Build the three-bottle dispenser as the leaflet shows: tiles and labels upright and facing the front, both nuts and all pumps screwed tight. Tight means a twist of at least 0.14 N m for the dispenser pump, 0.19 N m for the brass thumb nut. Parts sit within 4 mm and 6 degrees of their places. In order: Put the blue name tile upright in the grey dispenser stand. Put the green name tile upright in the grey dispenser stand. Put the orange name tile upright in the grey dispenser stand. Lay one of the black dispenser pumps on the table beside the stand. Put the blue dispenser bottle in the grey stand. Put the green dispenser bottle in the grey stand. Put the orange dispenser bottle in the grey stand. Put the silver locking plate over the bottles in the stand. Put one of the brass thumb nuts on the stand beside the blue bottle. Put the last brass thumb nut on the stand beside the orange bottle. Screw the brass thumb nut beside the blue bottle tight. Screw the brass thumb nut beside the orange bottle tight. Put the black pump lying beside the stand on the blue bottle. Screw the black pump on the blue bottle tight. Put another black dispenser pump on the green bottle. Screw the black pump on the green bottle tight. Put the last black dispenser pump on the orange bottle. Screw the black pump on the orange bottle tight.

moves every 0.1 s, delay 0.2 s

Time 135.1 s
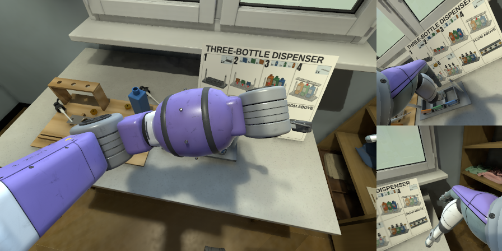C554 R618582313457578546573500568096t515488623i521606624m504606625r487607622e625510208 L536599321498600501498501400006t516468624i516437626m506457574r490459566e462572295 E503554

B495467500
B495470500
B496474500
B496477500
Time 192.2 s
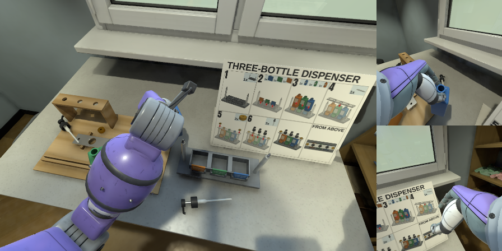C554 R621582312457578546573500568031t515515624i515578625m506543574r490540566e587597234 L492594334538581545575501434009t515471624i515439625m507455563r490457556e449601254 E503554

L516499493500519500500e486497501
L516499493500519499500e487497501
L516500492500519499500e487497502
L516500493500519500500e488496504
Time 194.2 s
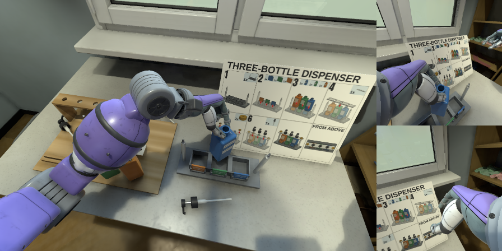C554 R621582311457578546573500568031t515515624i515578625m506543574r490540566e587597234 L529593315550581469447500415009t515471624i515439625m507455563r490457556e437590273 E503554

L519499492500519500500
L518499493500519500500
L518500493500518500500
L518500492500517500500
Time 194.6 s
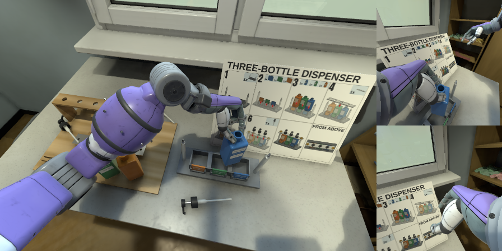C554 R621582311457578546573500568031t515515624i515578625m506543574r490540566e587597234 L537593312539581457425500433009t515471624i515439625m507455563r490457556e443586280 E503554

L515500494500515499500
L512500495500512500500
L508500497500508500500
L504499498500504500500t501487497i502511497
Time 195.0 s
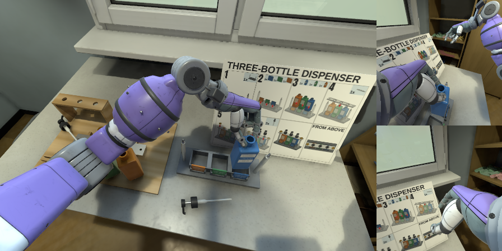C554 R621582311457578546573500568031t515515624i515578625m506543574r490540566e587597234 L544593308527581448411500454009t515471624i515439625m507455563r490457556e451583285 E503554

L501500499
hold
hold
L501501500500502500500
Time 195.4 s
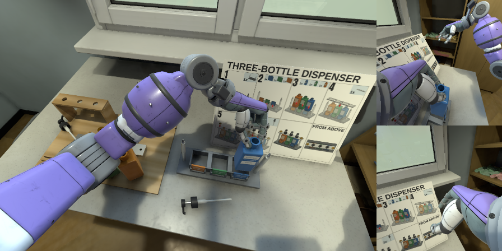C554 R621582311457578546573500568031t515515624i515578625m506543574r490540566e587597234 L546593307523581446408500461009t515471624i516438626m507455563r490457556e454581287 E503554

L501502501500505501500
L502505501500506501500
L502507501500505501500
L501510500
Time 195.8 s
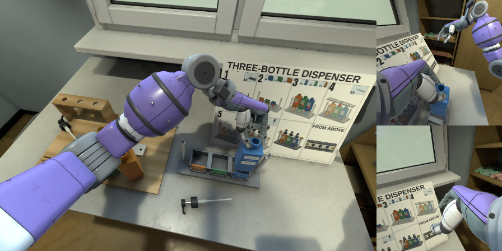C554 R621582311457578546573500568031t515515624i515578625m506543574r490540566e587597234 L546594307520581446407500464009t515470624i516438626m507455563r490457556e455581288 E503554

L500511500
L500513500
L500514500
L500515500
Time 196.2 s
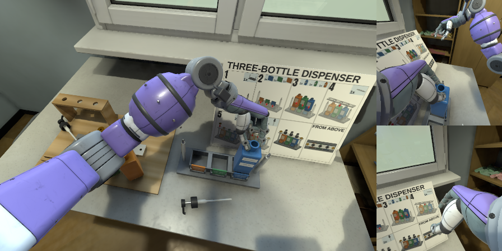C554 R621582311457578546573500568031t515515624i515578625m506543574r490540566e587597234 L546598307517581445405499469009t515470624i516438626m507455563r490457556e457581288 E503554

L500514500
L500510500
L500507500
hold
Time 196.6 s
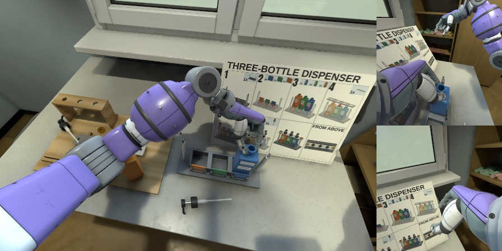C554 R621582311457578546573500568031t515515624i515578625m506543574r490540566e587597234 L546604307517581445405499469009t515470624i516438626m507455563r490457556e457583286 E503554

hold
hold
L500500500501501500500t501494498i501506498
L500500500502501500500t500499500i500501500
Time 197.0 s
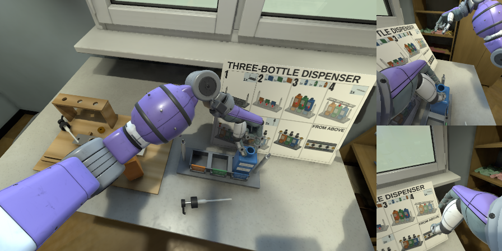C554 R621582311457578546573500568031t515515624i515578625m506543574r490540566e587597234 L546605307517581445405499469009t515470624i516438626m507455563r490457556e457583285 E503554

L500500500501500500500t500501500i500499500
L500499500499500500500t500501500i500498500
L500496500t500502500i500498500
L500491500t500503500i500497500
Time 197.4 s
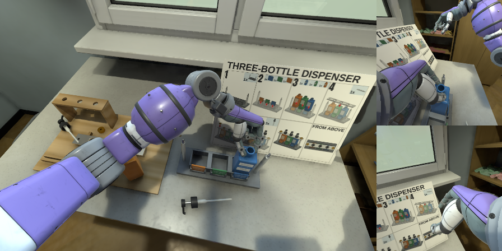C554 R621582311457578546573500568031t515515624i515578625m506543574r490540566e587597234 L546606307517582446405499469011t515472625i516437626m507455563r490457556e457583285 E503554

L500485500t500508500i500491500m500502503r500501504
L500482500m500502507r500502506
L500483500t500504500m500501509r500502508
L500489500i499498500
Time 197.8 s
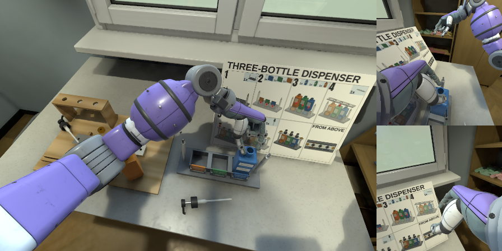C554 R621582311457578546573500568031t515515624i515578625m506543574r490540566e587597234 L546601307517582445405499469019t515477625i516430626m507456564r490458558e457582286 E503554

L500494500i499500499m499500504r500500504
Lm499500502r500500502
Lm500500502
hold
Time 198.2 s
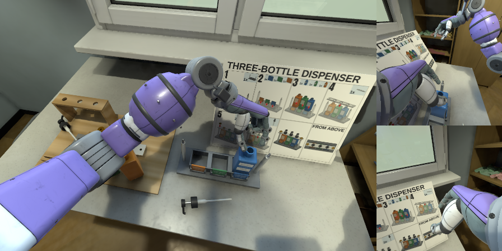C554 R621582311457578546573500568031t515515624i515578625m506543574r490540566e587597234 L546597307517582445405499469023t515480625i515427625m506457573r490460565e457580288 E503554

L499500501t500501500i500499500
L494500500500498500500
L486500500500497500500
L474500500500495500500
L464500500499493500500
L453501499499491500500
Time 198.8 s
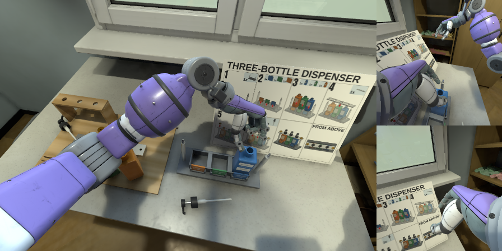C554 R621582311457578546573500568031t515515624i515578625m506543574r490540566e586597234 L544597307518582446406499467024t515480625i515426625m507457574r490460566e454581287 E503554

L447501499500490499500
L443501499500490499500
L444500499499490500500
L442501499499490500500
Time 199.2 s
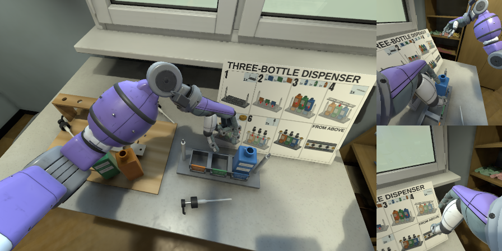C554 R621582311457577546573500568031t515515624i515578625m506543574r490540566e587597234 L525597307526582448411500455024t515481625i515426625m507457574r490460566e436585279 E503554

L443501499499490500500
L444501499499490500500
L443500499499490500500
L443500499500490500500
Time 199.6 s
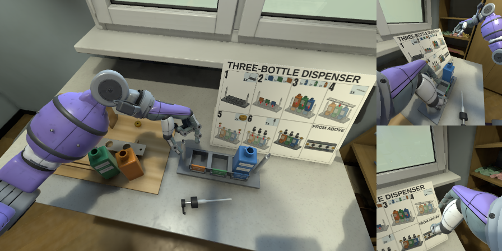C554 R621582311457577546573500568031t515515624i515578625m506543574r490540566e587597234 L502597307534581453419500442024t515481625i515426625m507457574r490460566e416583267 E503554

L445501499500490500500
L445501499499489500500
L445501499499489500500
L443501499500490500500
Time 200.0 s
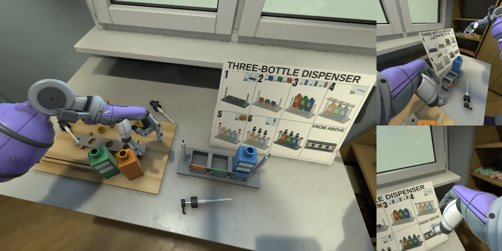C554 R621582311457577547573500568031t515515624i515578625m506543574r490540566e587597234 L477597306541581459429500430024t515481625i515426625m507457574r490460566e398575251 E503554

L445501499500490500500
L452500499499491500500
L460500499499493500500
L470501499499495500500
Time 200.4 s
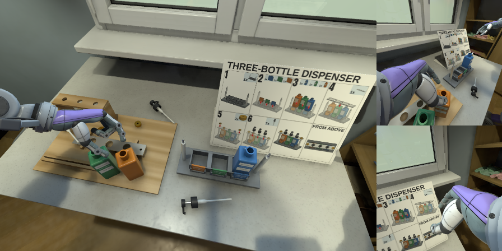C554 R621582311457577547573500568031t515515624i515578625m506543574r490540566e587597234 L454597306548581466441501419024t515481625i515426625m507457574r490460566e388564236 E503554

L480501499500496500500
L491501500
hold
L500500500
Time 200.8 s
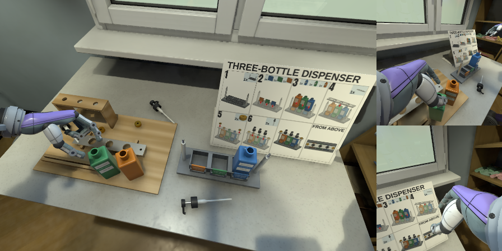C554 R621582311457577546573500568031t515515624i515578625m506543574r490540566e587597234 L440597306551581470448501414024t515481625i515426625m507457574r490460566e386561229 E503554

hold
hold
L500503500
L501506500
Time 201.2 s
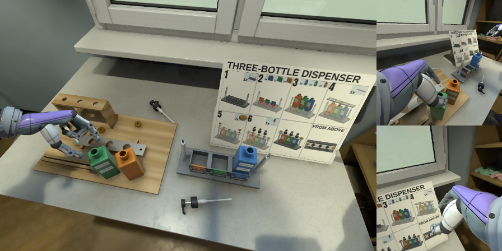C554 R621582311457578546573500568031t515515624i515578625m506543574r490540566e587597234 L440597306551581470449501414024t515481625i515426625m507457574r490460566e386561228 E503554

L501511500
L500514501499500501500
L499517501
L499516501
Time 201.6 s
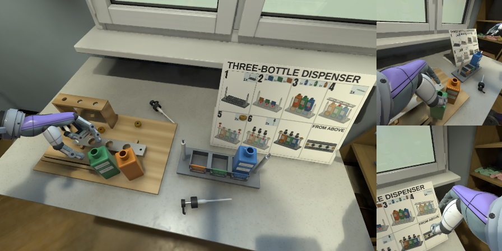C554 R621582311457578546573500568031t515515624i515578625m506543574r490540566e587597234 L440600306551581470448500414024t515481625i515426625m507457574r490460566e387562228 E503554

L500512500
L501508500
hold
L500501500
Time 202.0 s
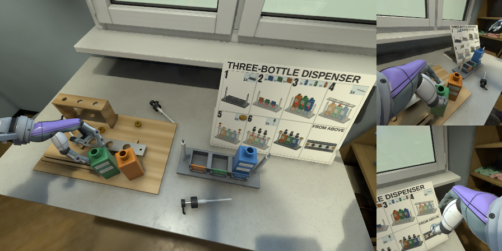C554 R621582311457578546573500568031t515515624i515578625m506543574r490540566e587597234 L440606306550581469448499414024t515481625i515426625m507457574r490460566e388564229 E503554

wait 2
Lt500494500i500504500
hold
Li500504500
Lt500495500i500504500
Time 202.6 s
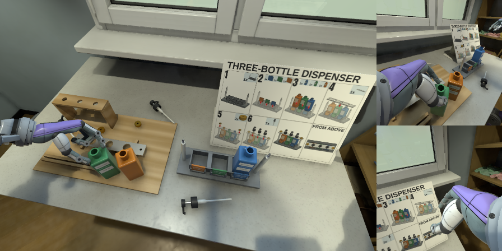C554 R621582311457578546573500568031t515515624i515578625m506543574r490540566e587597234 L440607306550581469448499414023t515480625i515427625m507457574r490460566e388565229 E503554

Lt500496500i500504500
Lt500496500i500504500
Lt500495500i500504500
Li500504500
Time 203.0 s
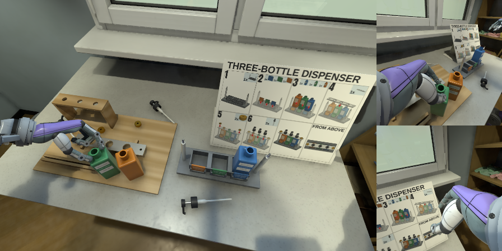C554 R621582311457578546573500568031t515515624i515578625m506543574r490540566e587597234 L440607306550581469448499414013t515472625i515432625m507457574r490460566e388565229 E503554

Lt500498500i500504500
Lt500497499i500503499
Lt500492498i501507498m500500498r500500498
Lt501487496i502510497m500500497r500500497
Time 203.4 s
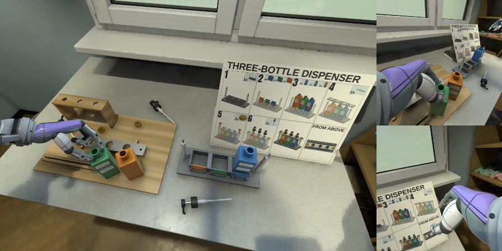C554 R621582311457578546573500568031t515515624i515578625m506543574r490540566e587597234 L440607306550581469448499414009t515470625i515435626m507457574r490460566e388565229 E503554

Lm500500497
Li502511497m500500497r500500497
Lm500500497r500500497
Lm500500497
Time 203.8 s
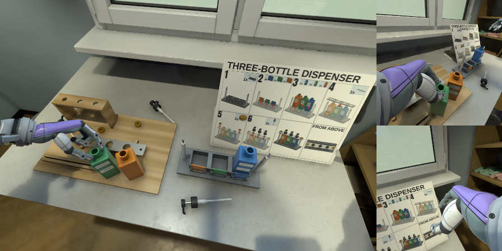C554 R621582311457578546573500568031t515515624i515578625m506543574r490540566e587597234 L440607306550581469448499414007t515468624i516436625m507457572r490460563e388565229 E503554

Lm500500497r500499497
L500498500
L500494500m500500497r500499497
L500487500
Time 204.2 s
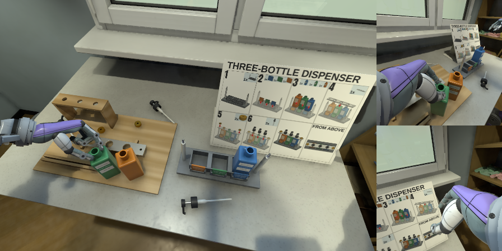C554 R621582311457578546573500568031t515515624i515578625m506543574r490540566e587597234 L440607306550581469448499414007t515468624i516436625m507456568r490459560e388565229 E503554

L502478500500501500500m500500497r500499498
L504468500500503500500
L507458501500505500500
L509453501500506500500m500499499r500499500
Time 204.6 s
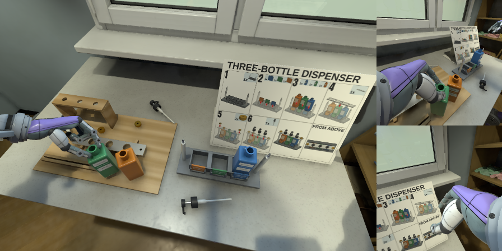C554 R621582311457578546573500568031t515515624i515578625m506543574r490540566e587597234 L440602306550581469448499415007t515468624i516436625m507456565r490458557e387563229 E503554

L512450501500507500500
L516451499500508500500
L522458497500508500500
L530469494500508499500
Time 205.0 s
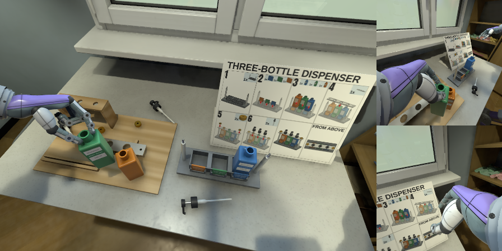C554 R621582311457578546573500568031t515515624i515578625m506543574r490540566e587597234 L444583306547581465441499419007t515468624i516436625m507456563r490457556e384555235 E503554

L538481491500508499500
L544490489500507499500
L549496487500507499500
L553499486500508499500
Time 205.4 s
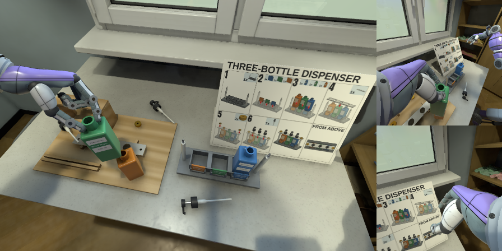C554 R621582311457578546573500568031t515515624i515578625m506543574r490540566e587597234 L456569304542581460432499427008t515468624i516436625m507455563r490457556e382547244 E503554

L553500487500508500500
L553503489500508500500
L551507494500507499500
L549512501500507499500
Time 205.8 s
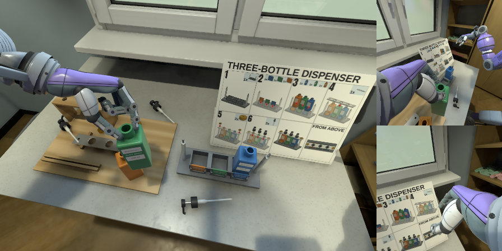C554 R621582311457578546573500568031t515515624i515578625m506543574r490540566e587597234 L477568298537581455424499435008t515468624i516436625m507455563r490457556e390557258 E503554

L547518507500508500500
L545522513501508500500
L544526517501507499500
L544528518501507499500
